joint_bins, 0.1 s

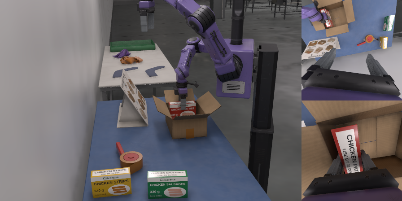R joints 91 30 70 121 -73 -87 95, 350 -47 113, -1 0 -100, -39 92 0, 53. L joints 160 27 46 66 26 -151 89, 453 246 621, 0 0 -100, 0 100 0, 94. Torso joints 772. Base. Camera -23 1713 822, 29 -89 -35, -95 -30 -4

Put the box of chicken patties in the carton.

127 127 127 127 126 130 127 118 128 127 127 127 129 127 128 255 127 128 128 128
